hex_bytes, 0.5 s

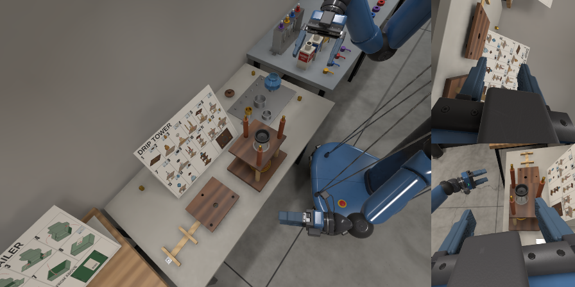R 231 517 579, -43 53 -73, -86 0 51, 94. L 125 831 171, -97 19 16, -19 -98 3, 50. Base. Camera 988, -11 86 49, 99 12 0

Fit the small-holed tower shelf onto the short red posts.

80080080080080080000C7F27FC8018008008007897C2AA76C8
